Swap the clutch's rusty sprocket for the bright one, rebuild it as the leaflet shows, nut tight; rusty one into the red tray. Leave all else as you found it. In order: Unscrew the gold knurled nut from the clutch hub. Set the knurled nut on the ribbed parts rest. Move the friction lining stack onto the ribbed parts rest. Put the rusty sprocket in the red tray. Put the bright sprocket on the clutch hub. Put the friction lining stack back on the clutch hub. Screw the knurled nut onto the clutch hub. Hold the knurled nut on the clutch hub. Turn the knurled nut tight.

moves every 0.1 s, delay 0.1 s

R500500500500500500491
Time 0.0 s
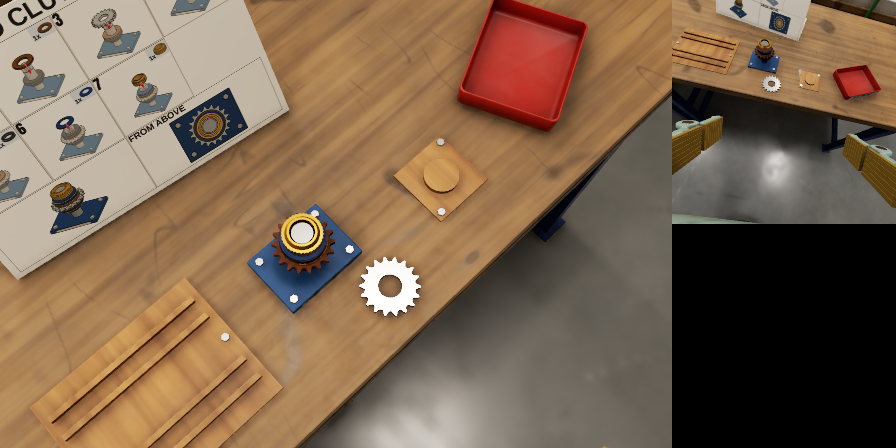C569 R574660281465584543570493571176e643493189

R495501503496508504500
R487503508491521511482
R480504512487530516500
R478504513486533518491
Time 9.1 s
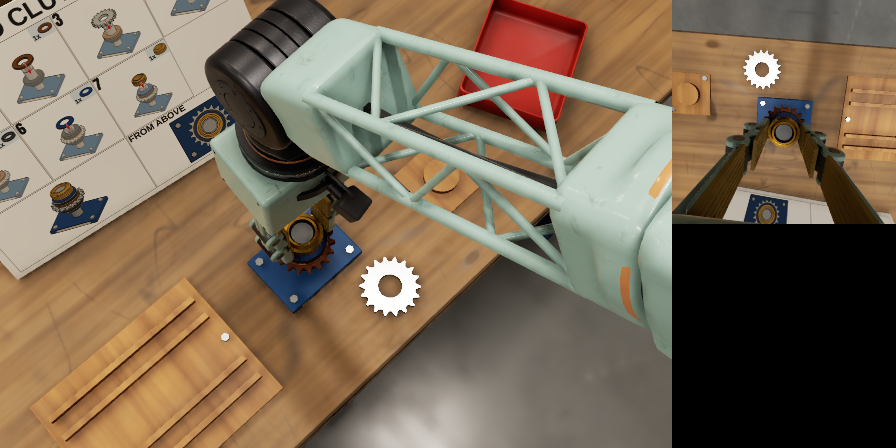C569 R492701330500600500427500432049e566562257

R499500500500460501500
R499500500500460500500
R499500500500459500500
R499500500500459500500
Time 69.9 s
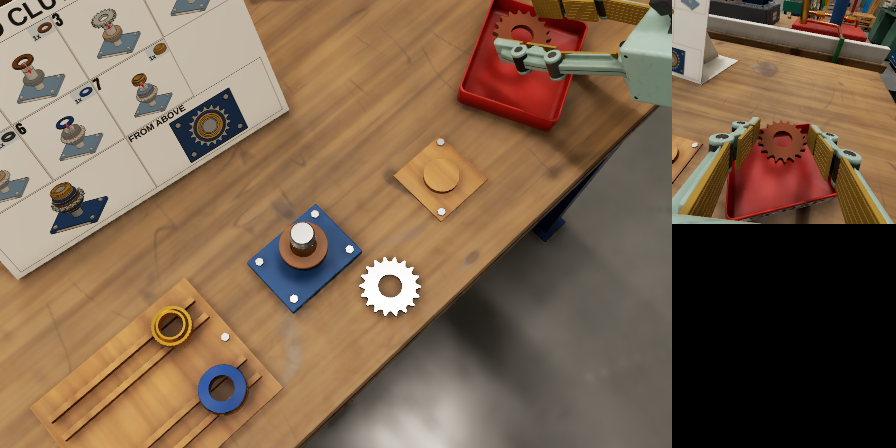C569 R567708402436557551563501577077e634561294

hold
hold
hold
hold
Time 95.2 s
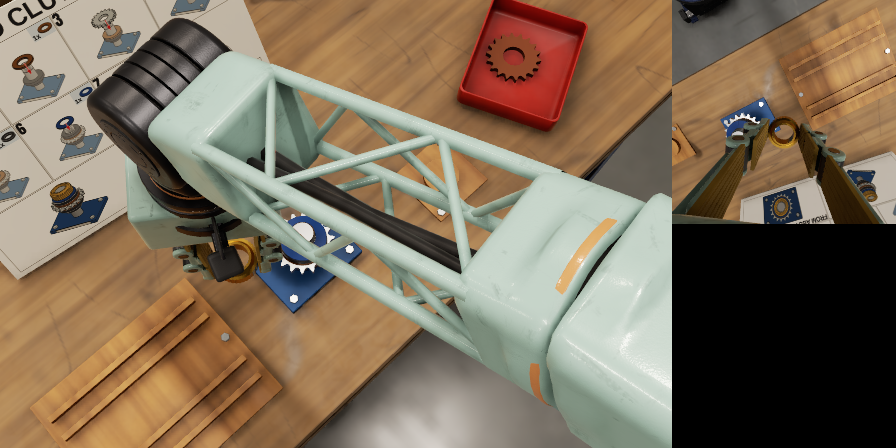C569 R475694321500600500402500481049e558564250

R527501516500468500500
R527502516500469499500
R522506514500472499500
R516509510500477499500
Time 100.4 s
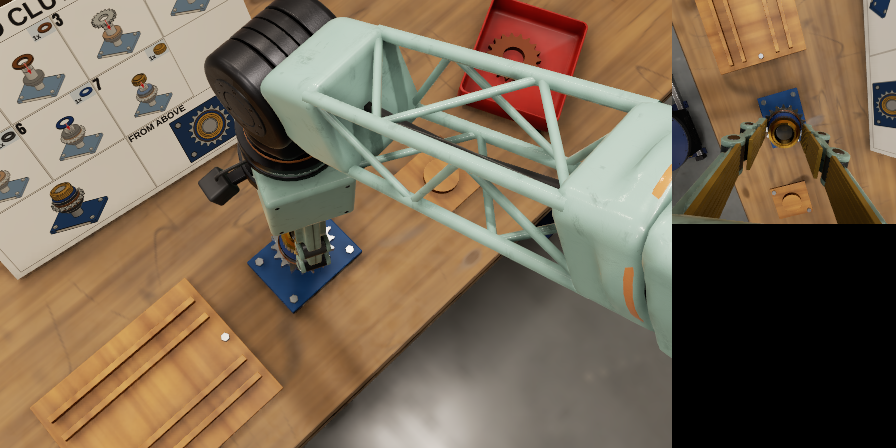C569 R491701330500600500461500592057e566562257

R500500500500459500500
R500500500500459500500
R500500500500460500500
R500500500500460500500
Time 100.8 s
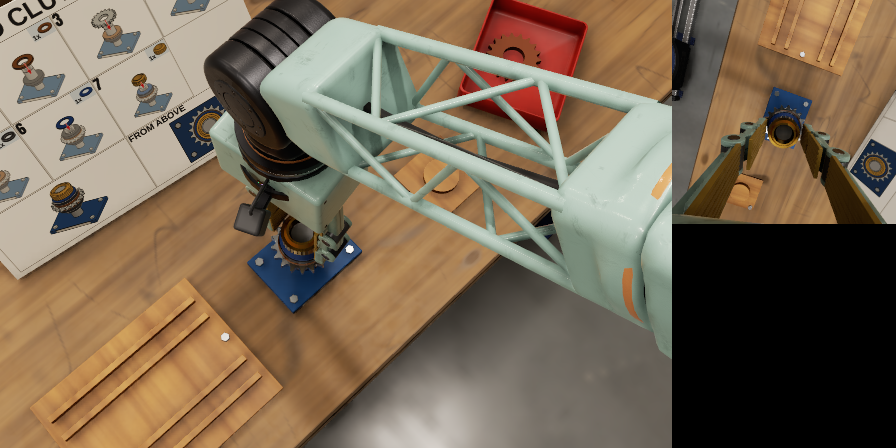C569 R491701330500600500415500552057e566562257

R500500500500460500500
R500500500500460500500
R500500500500459500500
R500500500500459500500
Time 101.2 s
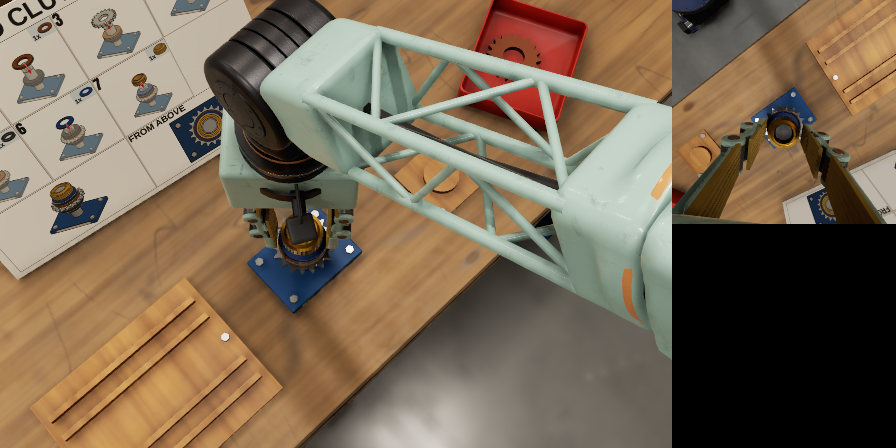C569 R491701330500600500400500494057e566562257

R500500500500460500500
R500500500500460500500
R500500500500459500500
R500500500500459500500
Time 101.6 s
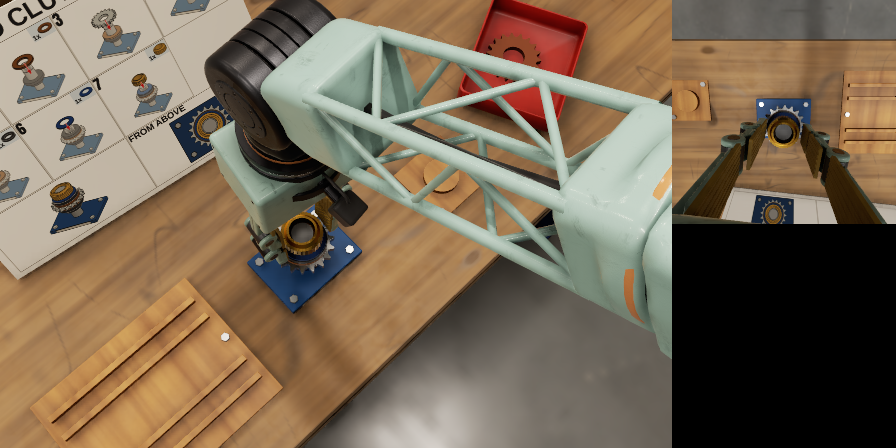C569 R491701330500600500422500437057e566562257

R500500500500460500500
R500499500500460500500
R499500500500460500500
R500500500500459500500
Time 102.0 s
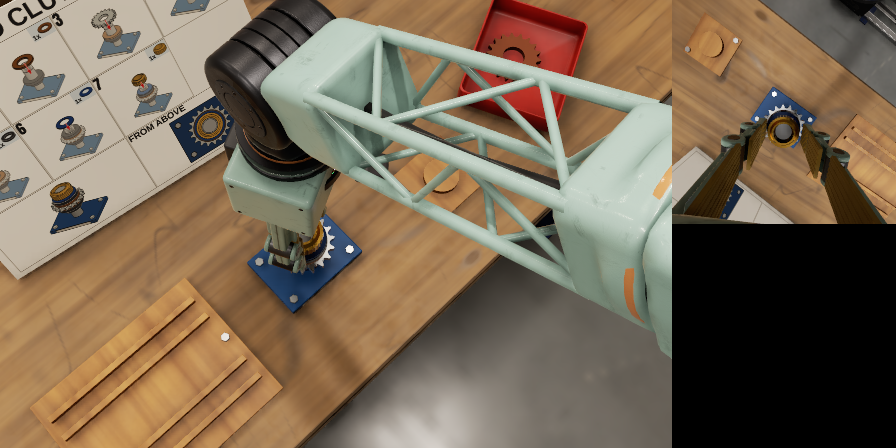C569 R491701330500600500473500404057e566562257

R500500500500459500500
R500500500500460500500
R500500500500460500500
R500500500500459500500
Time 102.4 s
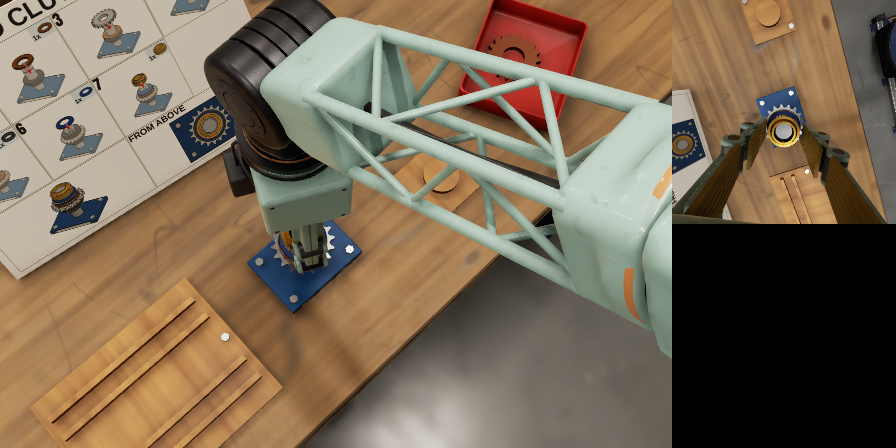C569 R491701330500600500534500406057e566562257

R500500500500459500500
R500500500500460500500
R500500500500460500500
R500500500500460500500
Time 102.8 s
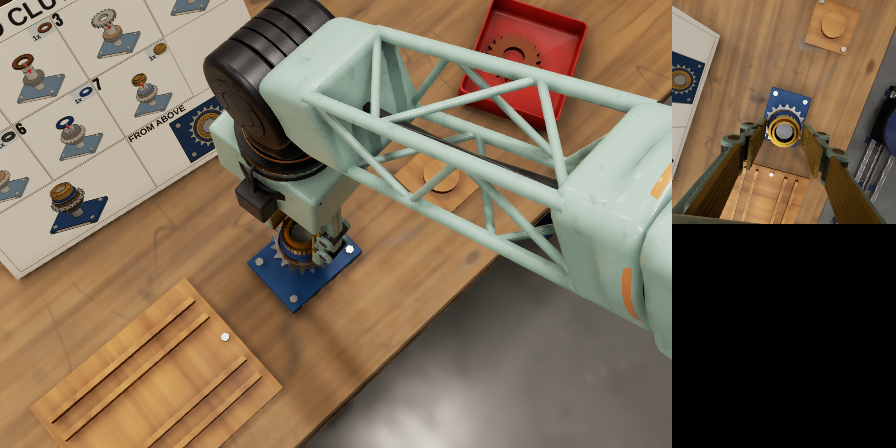C569 R491701330500600500578500437057e566562257

R500500500500460500500
R500500500500459500500
R500500500500459500500
R500500500500460500500
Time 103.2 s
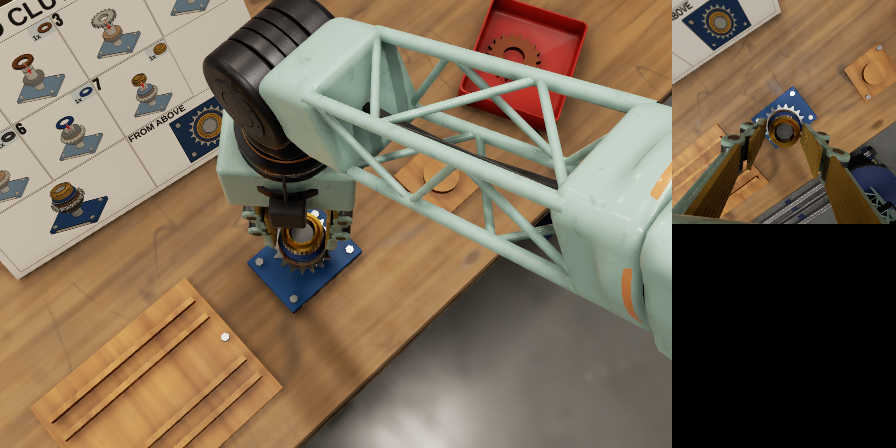C569 R491701330500600500600500501057e566562257

R500500500500460500500
R500500500500464500500
R500500500500480500500
hold
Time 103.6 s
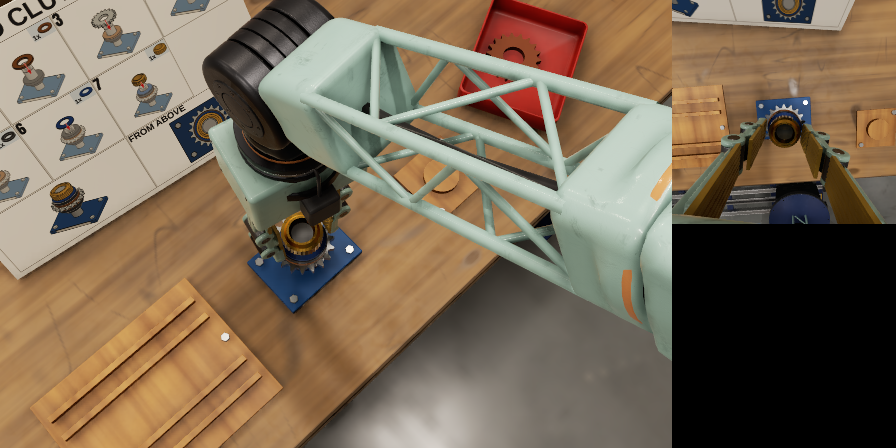C569 R491701330500600500584500553057e566562257

R500500500500500500500
R500500501500500500460
R500500501500500500460
R500500500500501500460
R499500499500501501490
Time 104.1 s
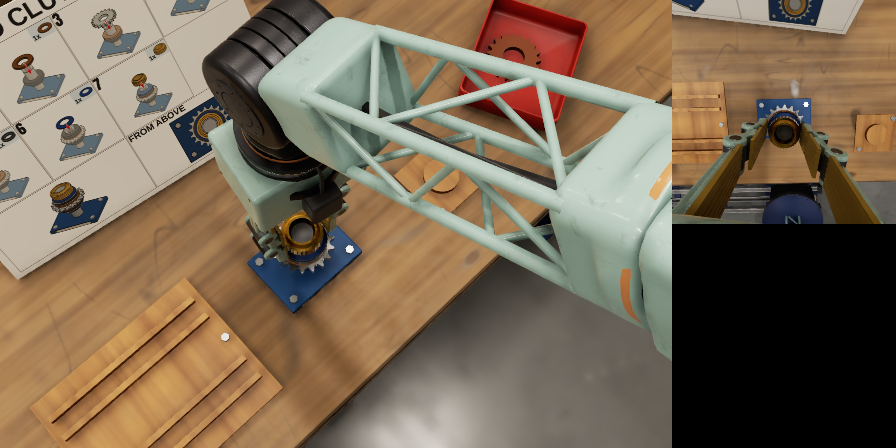C569 R491701330500600500584500555049e566562257

R499500499500500501490
R499500499500500500490
R499500500499500500500
hold
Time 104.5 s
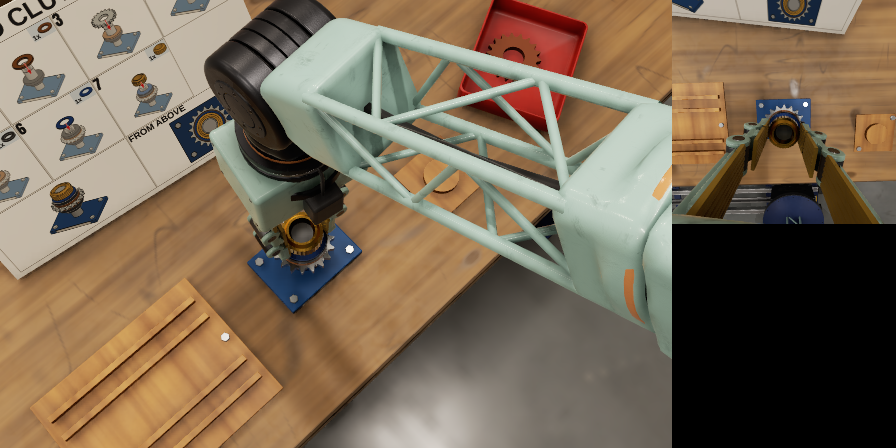C569 R491701330500600500584500554048e566562257

hold
hold
hold
R499500499500517500500
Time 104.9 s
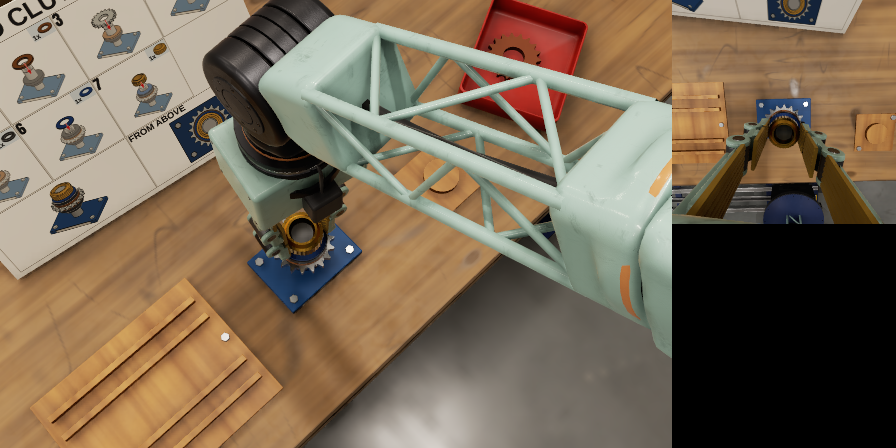C569 R491701330500600500584500554048e566562257

R499500499500534500500
R499500499500541500500
R499500499500541500500
R499500499500541500500
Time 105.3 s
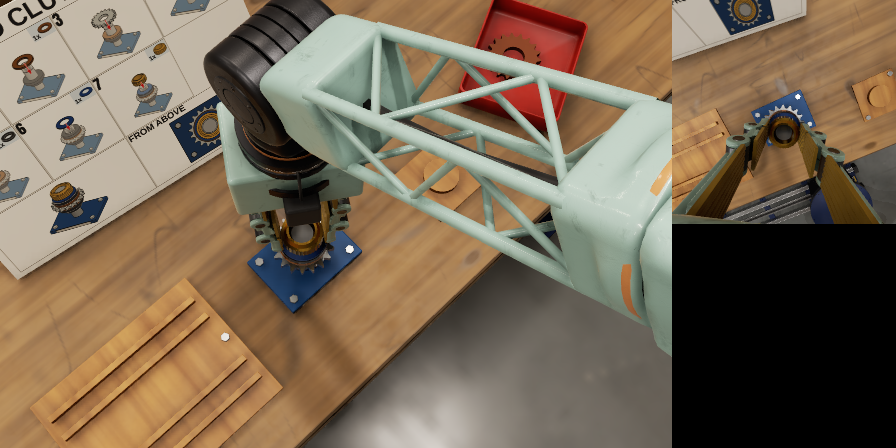C569 R492701330500600500600500510048e566562257

R499500499500541500500
R499500499500542500500
R499500499500542500500
R498500499500541500500
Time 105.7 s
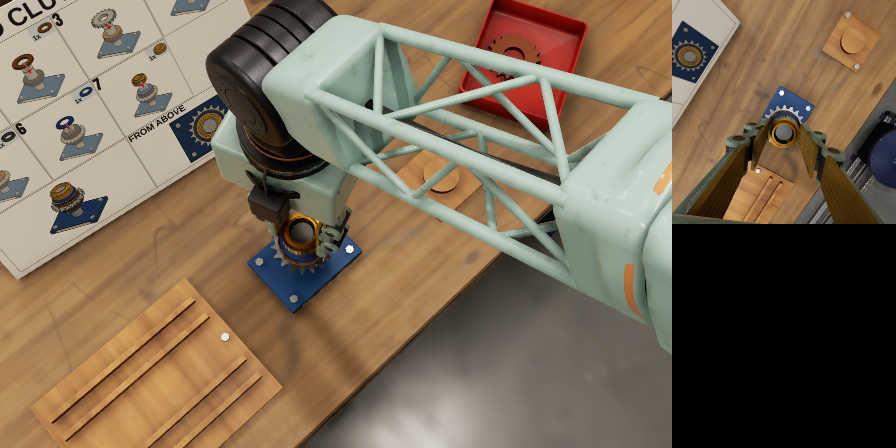C569 R492701330500600500586500450048e566562257

R498500499500541500500
R498500499500541500500
R498500499500541500500
R498500500500541500500
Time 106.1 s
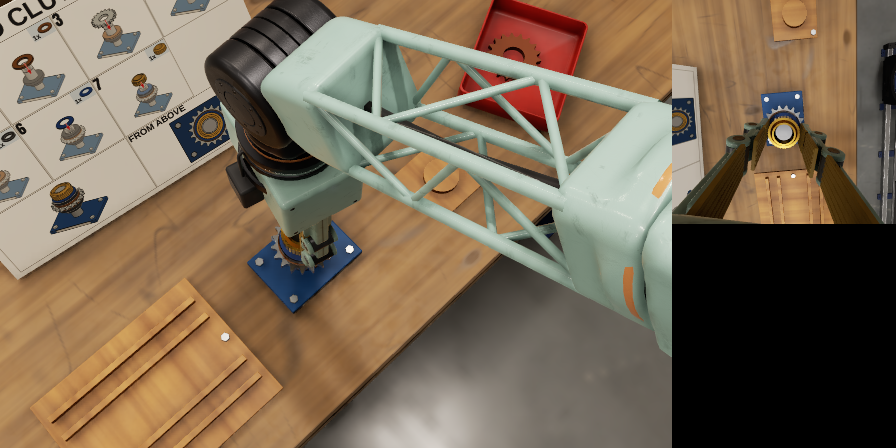C569 R492701330500600500542500409048e566562257

R498500500500542501500
R498500500500542501500
R498500500500541501500
R498500500500541501500
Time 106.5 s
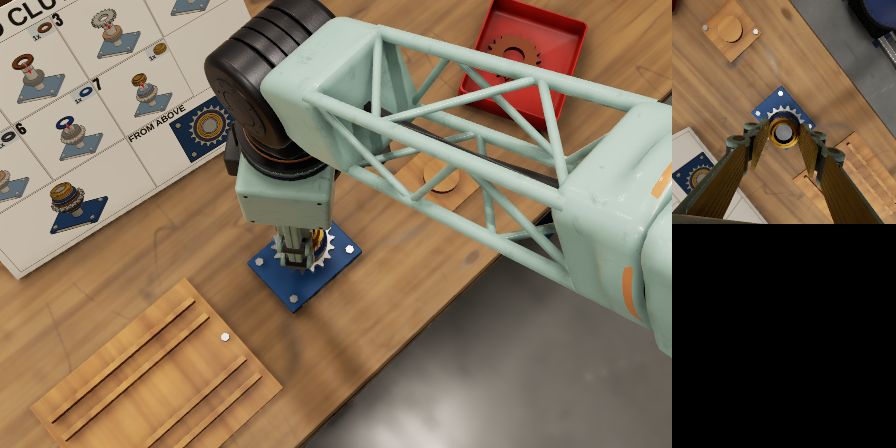C569 R492701330501600500481500402048e566562257

R498500500500541500500
R498500500500541500500
R498500500500541501500
R498500500501542501500
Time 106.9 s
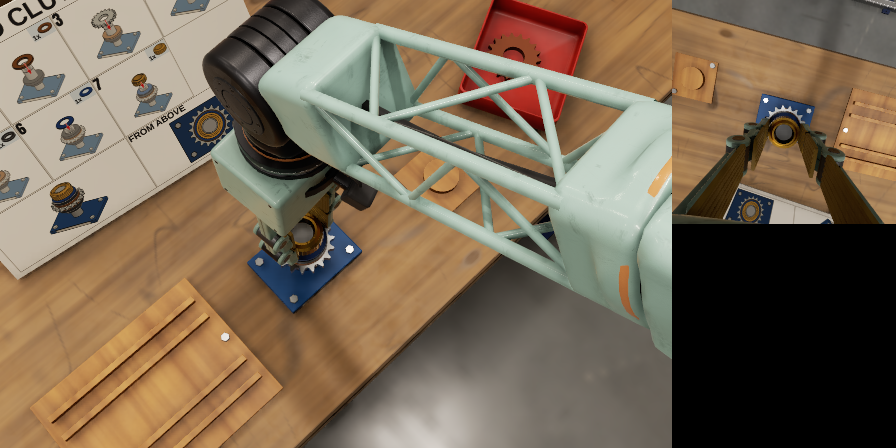C569 R492701330501600499428500431048e566562257

R498500500501542500500
R498500501500541500500
R498500501500541500500
R499500501500541500500
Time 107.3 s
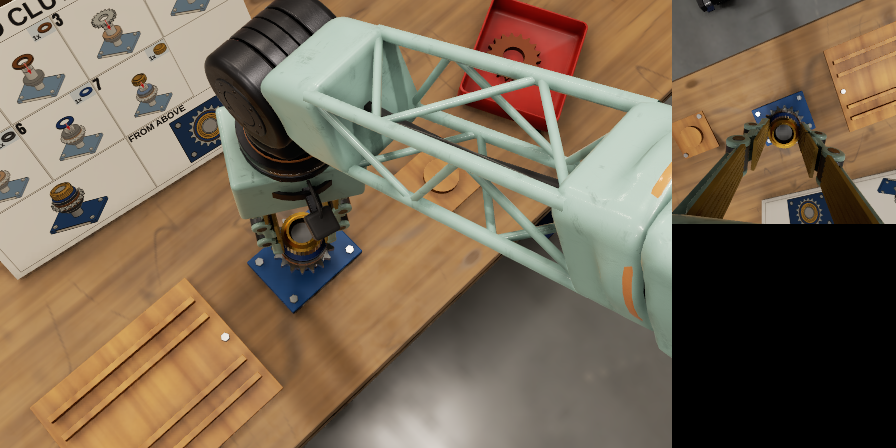C569 R492701330500600499401500485048e566562257

R499500501501541500500
R499500501501541500500
R499500500500541500500
R499500500500541500500
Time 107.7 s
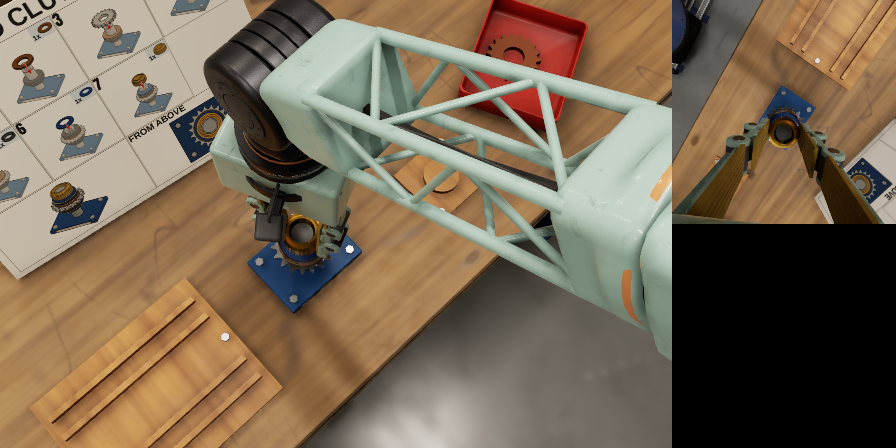C569 R491701330500600500408500538048e566562257

R499500501500542500500
R499500501500541500500
R499500500500541500500
R499500500500541500500
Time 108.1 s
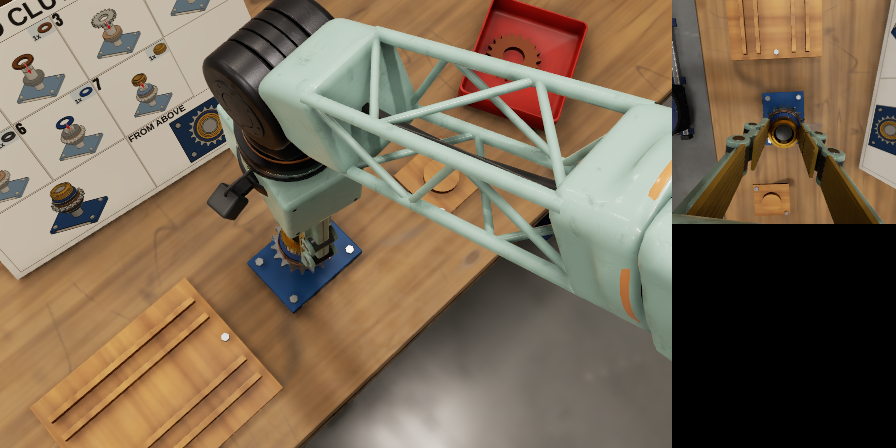C569 R491701330500600500454500589048e566562257

R500500500500541500500
R500500500500541500500
R500500500500541500500
R500500500500540500500
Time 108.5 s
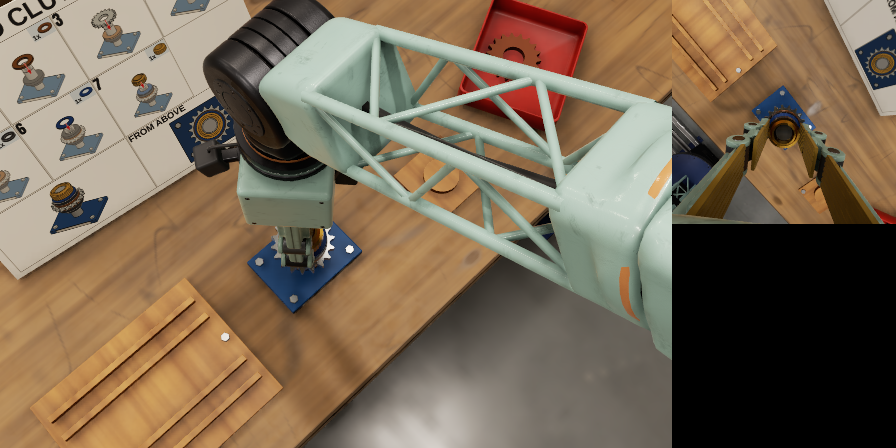C569 R491701330500600500507500600048e566562257

R500500500500535500510
R500500500500520500509
R499500499500506500500
hold
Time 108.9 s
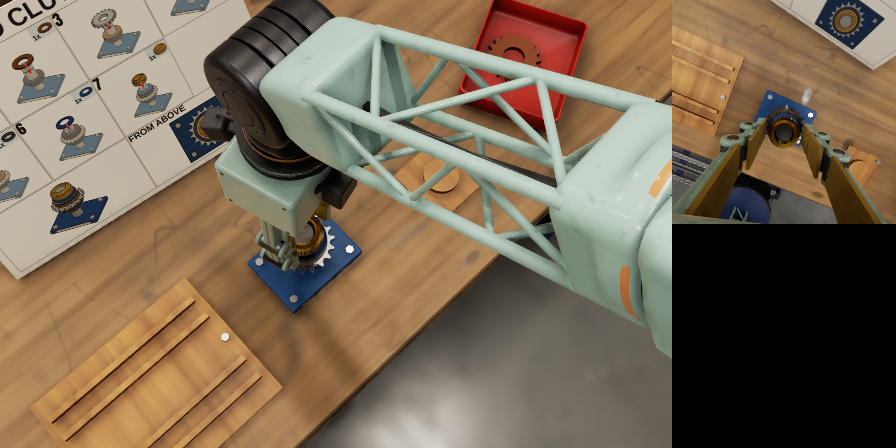C569 R491701330500600500553500585059e566562257

R500500500500495500500
R501500501500479500500
R500500500500465500500
R500500500500460500500
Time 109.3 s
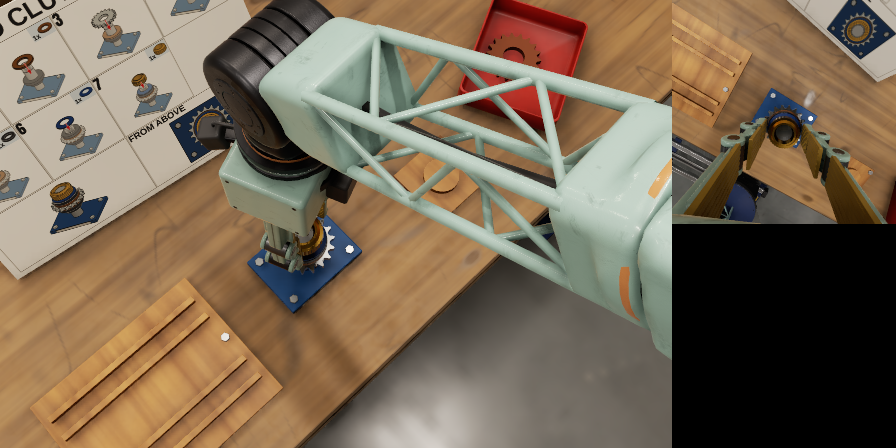C569 R491701330500600500534500594058e566562257

R500500500500459500500
R500500500500459500500
R500500500500459500500
R500500500500459500500
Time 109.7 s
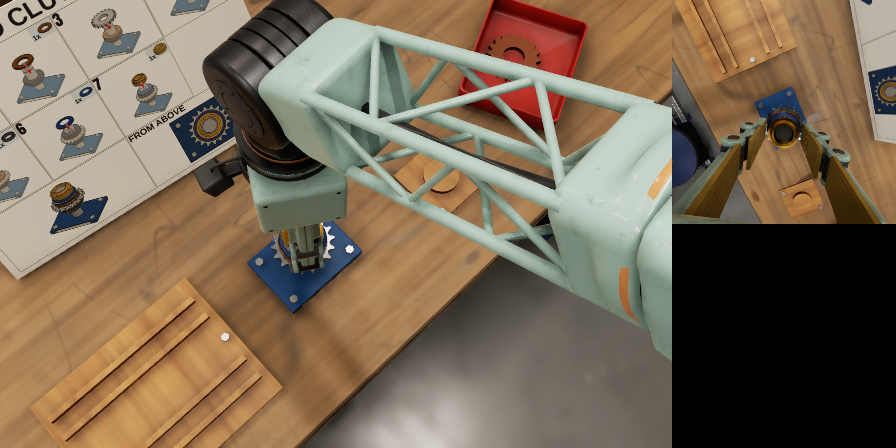C569 R491701330500600500473500596058e566562257

R500500500500460500500
R500500500500460500500
R500500500500459500500
R500500500500459500500
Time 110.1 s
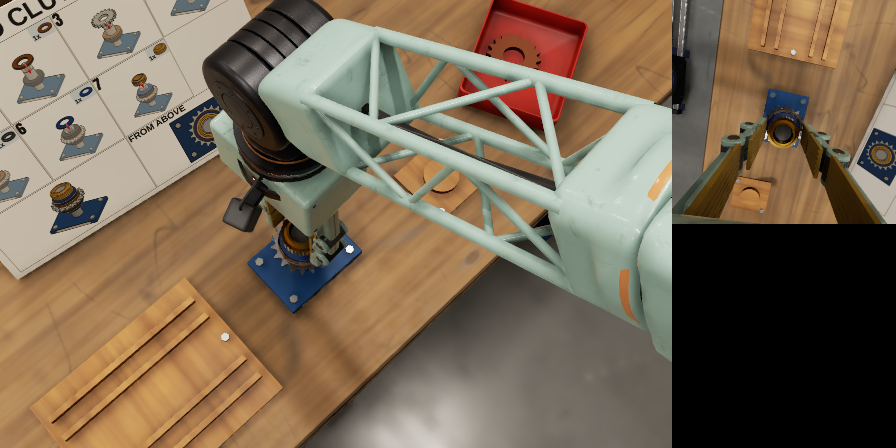C569 R491701330500600500422500563058e566562257

R500500500500460500500
R500500500500460500500
R500500500500460500500
R500500500500459500500
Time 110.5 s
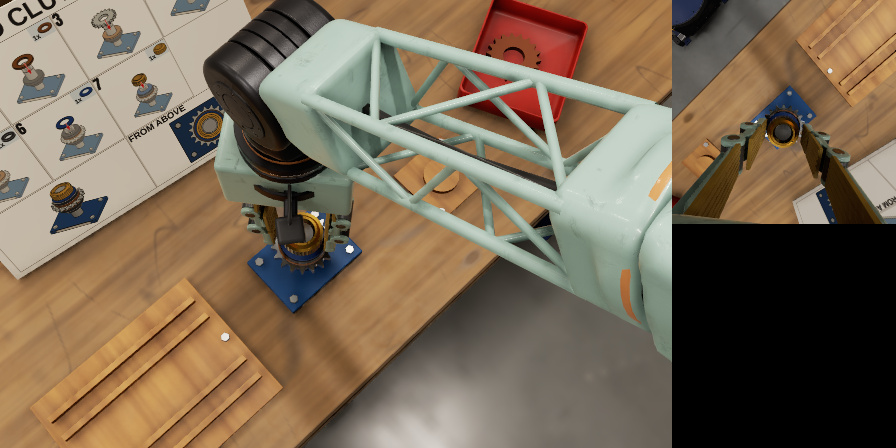C569 R491701330500600500400500506058e566562257

R500500500500459500500
R500500500500460500500
R500500500500460500500
R500500500500459500500
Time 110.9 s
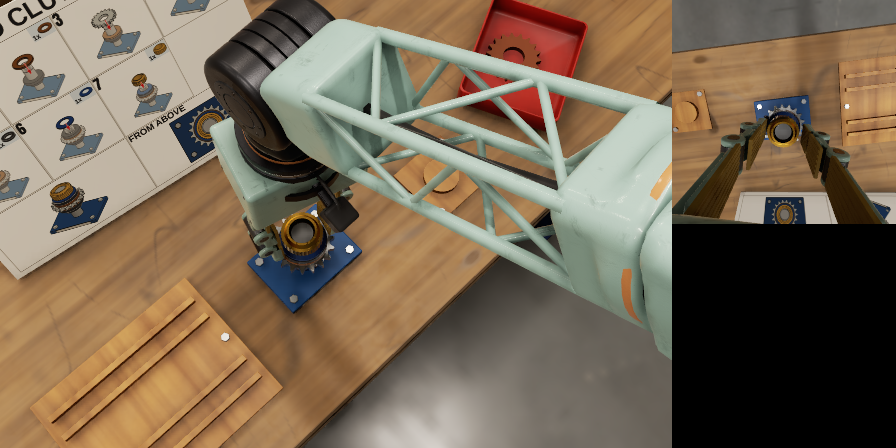C569 R491701330500600500415500447058e566562257

R500500500500459500500
R500500500500460500500
R500500500500460500500
R500500500500460500500
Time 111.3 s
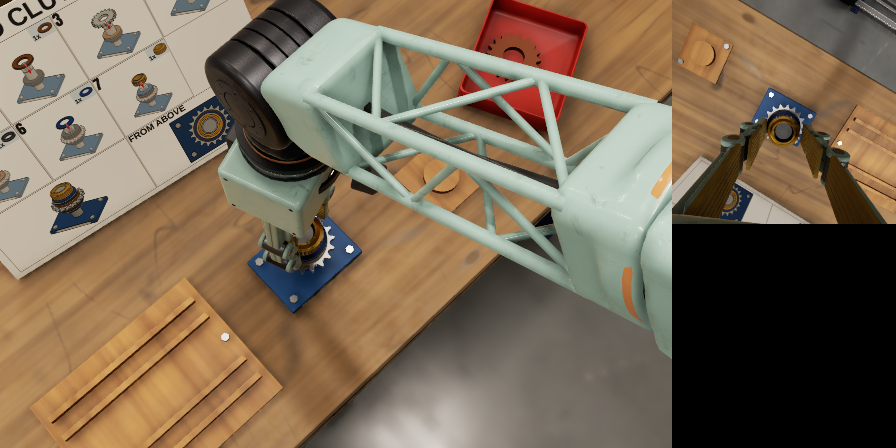C569 R491701330500600500461500408058e566562257

R500500500500460500500
R500500500500459500500
R500500500500459500500
R500500500500460500500
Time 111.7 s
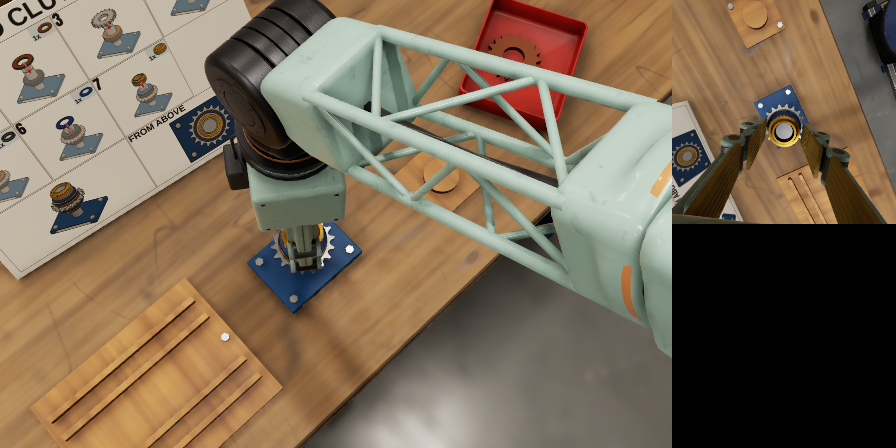C569 R491701330500600500522500403058e566562257

R500500500500460500500
R500500500500459500500
R500500500500459500500
R500500500500460500500
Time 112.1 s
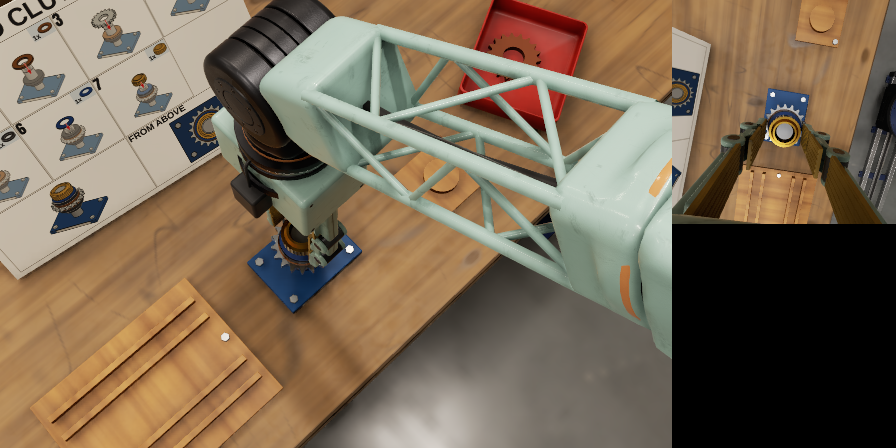C569 R491701330500600500575500434058e566562257

R500500500500460500500
R500500500500460500500
R500500500500460500500
R500500500500459501500
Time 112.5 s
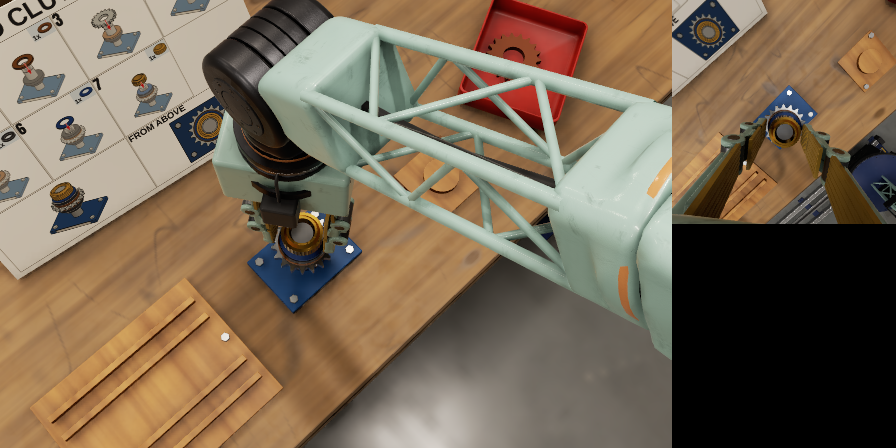C569 R491701330500600500599500488058e566562257

R500500500500459501500
R500500500500460500500
R500500500500467500500
R500500500500483500500
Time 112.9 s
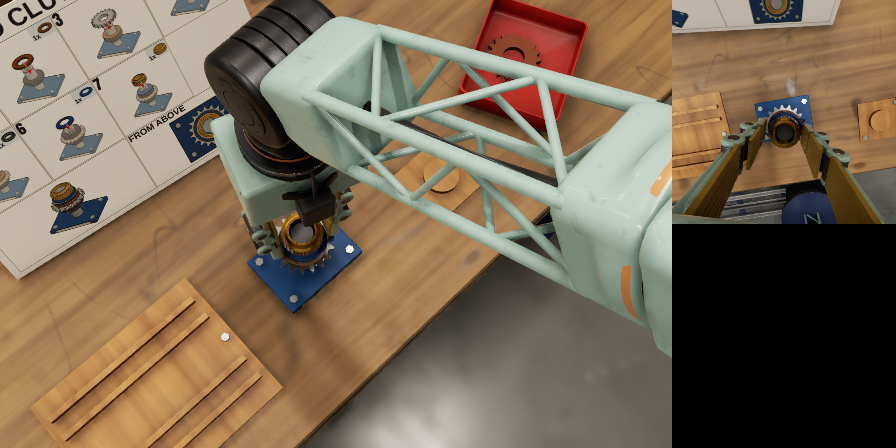C569 R491701330500600500588500547058e566562257

hold
hold
R500500500500501500460
R500500500500501500460
R500500500500500500460
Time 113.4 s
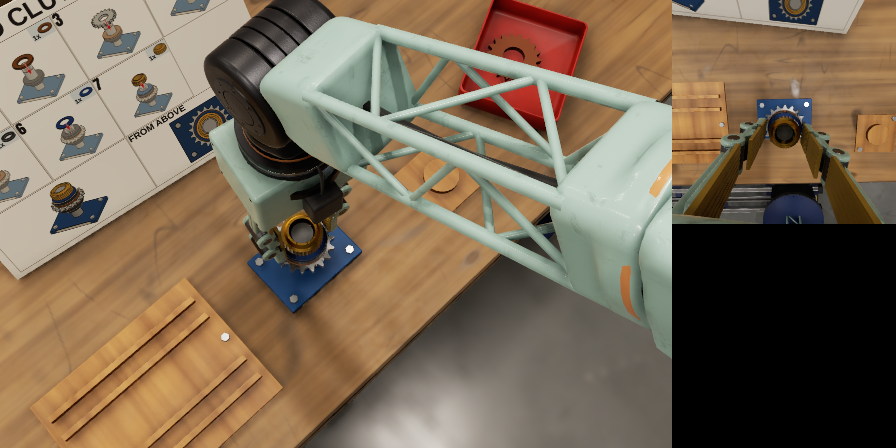C569 R491701330500600500584500555057e566562257

R499500499500500500460
R499500499500500500490
R500500499500500500490
R500500499500500500490
hold
R499500499
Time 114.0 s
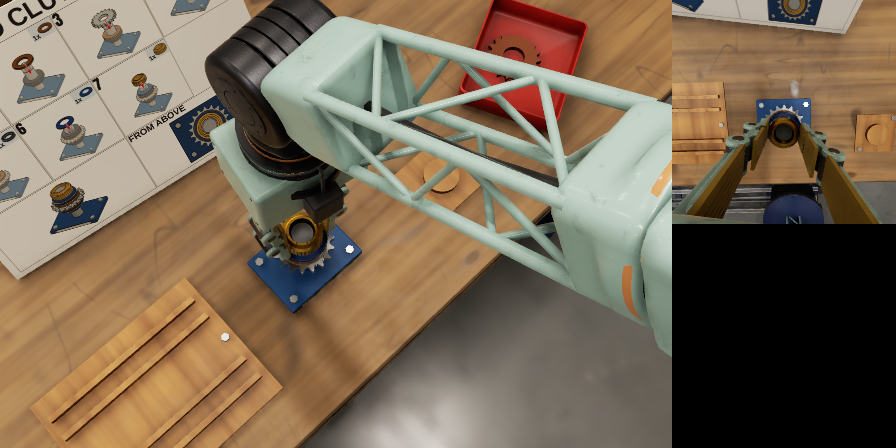C569 R491701330500600500584500554049e566562257

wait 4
R499500499500517500500
R499500499500534500500
R499500499500541500500
R499500499500542500500
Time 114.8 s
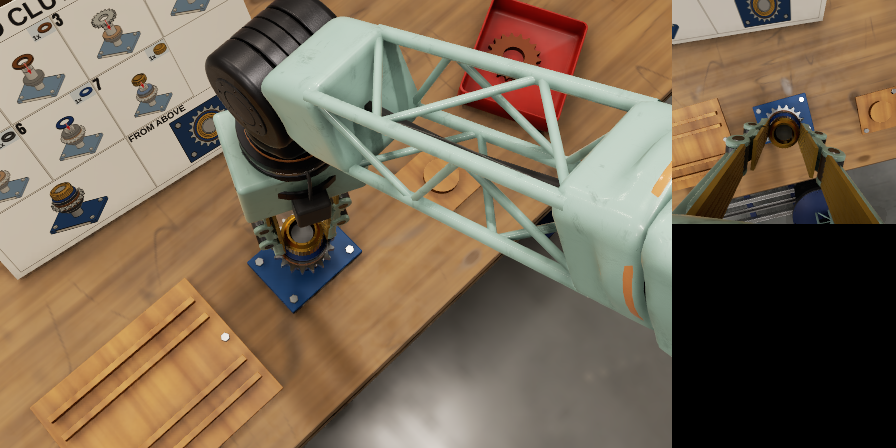C569 R491701330500600500597500525049e566562257

R499500499500542500500
R499500499500541500500
R499500499500541500500
R498500499499541500500
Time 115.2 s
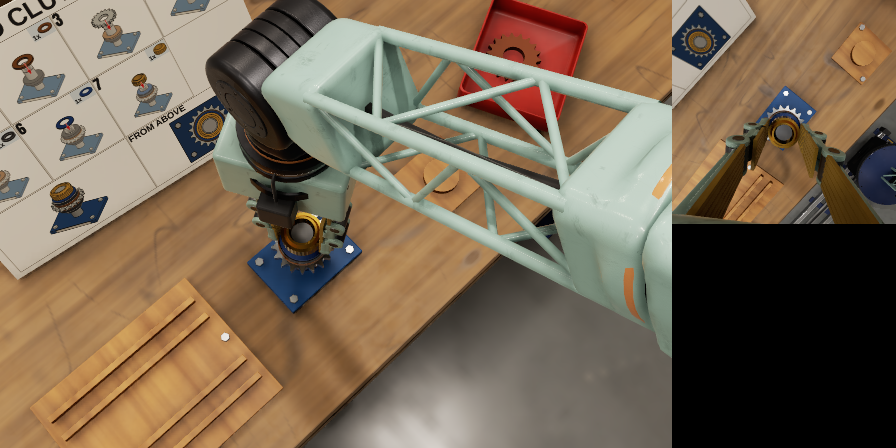C569 R492701330500600500593500464049e566562257

R498500499499541500500
R498500499500541500500
R498500499500541500500
R498500499500541501500
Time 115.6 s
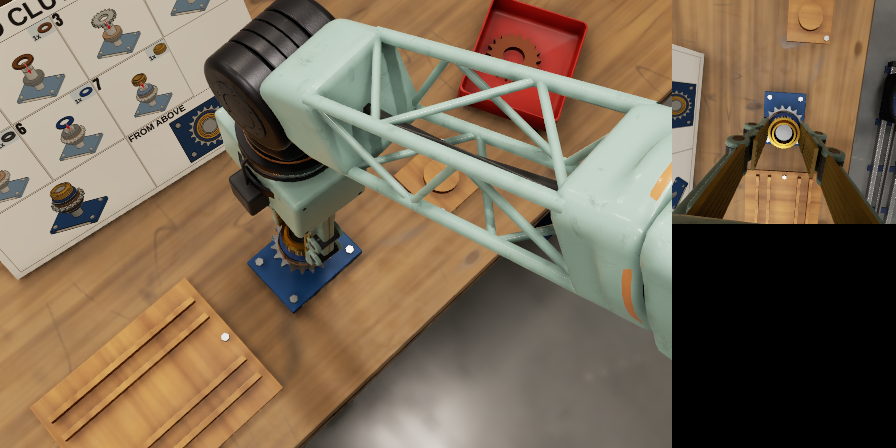C569 R492701330501600500555500417049e566562257

R498500500500541501500
R498500500500542501500
R498500500500542501500
R498500500500541501500
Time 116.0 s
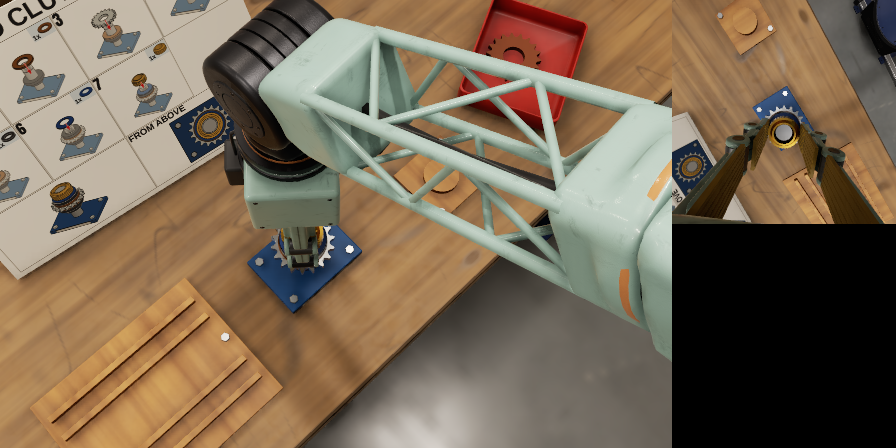C569 R492701330501600500496500400049e566562257

R498500500500541501500
R498500500500541501500
R498500500500541501500
R498500500500541500500
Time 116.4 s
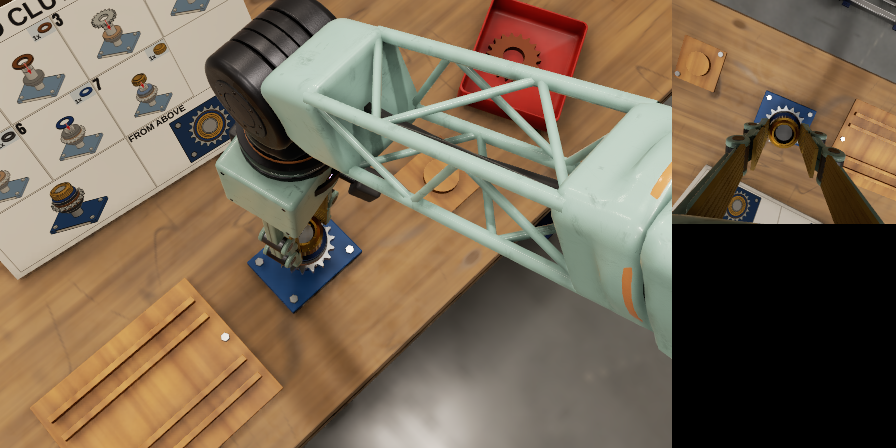C569 R492701330500600500440500420049e566562257

R498500500500542500500
R498500500500542500500
R498500501501541500500
R498500501501541500500
